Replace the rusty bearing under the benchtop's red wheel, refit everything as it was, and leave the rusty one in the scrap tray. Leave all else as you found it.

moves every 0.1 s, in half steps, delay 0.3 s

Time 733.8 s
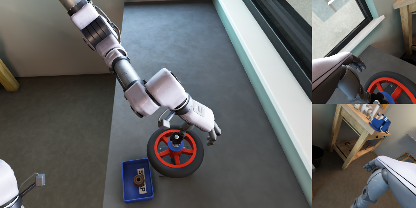C551 R424663269500600500533500406096t515488623i526605624m505606625r484606622l460602603e358566327 L534640331500600500402500517063t508491624i524414625m505413625r489460566l473462559e458593399

L462504527500480500500t502510500
L473506543500480500500t498511500
L491506552502480500500t494511500
L507504552502482500500t493506500
L521500539502484500500t492500500
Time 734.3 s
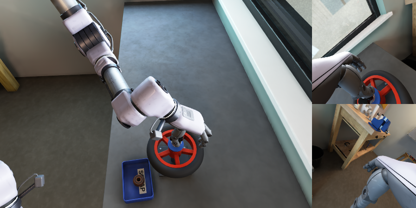C551 R423663268500600500533500406096t515488623i526605624m505606625r484606622l460602603e358566327 L525640330500600499400500498060t522489624i524414625m505413625r489460566l473462559e451596398

L523500527500488500500t494495500
L516498511500494500500t496493500
Lt499492500
L502500500t500492501
Lt501492501
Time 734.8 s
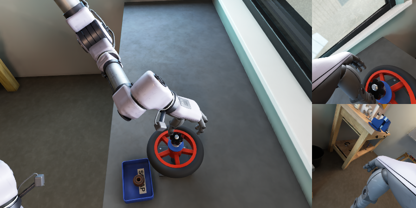C551 R423663268500600500533500406096t515488623i526605624m505606625r484606622l460602603e358566327 L527640339500600500401500484072t513501624i524414625m505413625r489460566l473462559e453596402

Lt502493501
hold
Lt503495500
Lt504495500
hold
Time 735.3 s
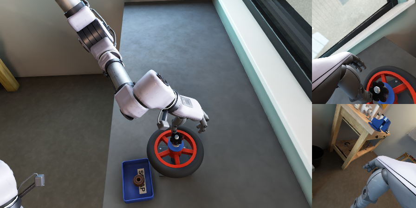C551 R423663268500600500533500406096t515488623i526605624m505606625r484606622l460602603e358566327 L528640340500600500401500484065t512494624i524414625m505413625r489460566l473462559e454596402

Lt504496500
L508498497500498500500t504497500
L517500495t505497500
L526498487t505497500
L529498479t506498500
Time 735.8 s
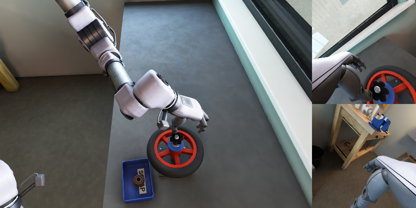C551 R423663269500600500533500406096t515488623i526605624m505606625r484606622l460602603e358566327 L528641340500600500401500484063t513492624i524414625m505413625r489460566l473462559e454596402

L521500468
L509500460t505501501
L491502461
L478502467t502504500
L468502481t501505500
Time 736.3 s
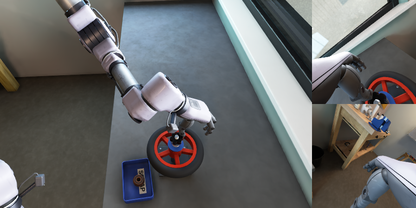C551 R424663269500600500533500406096t515488623i526605624m505606625r484606622l460602603e358566327 L534640336500600500401500484060t516488624i524414625m505413625r489460566l473462559e456592394

L464504492t500506500
L465504508t498506500
L467504522t496506499
L481502534t495505499
L495502541t494504499
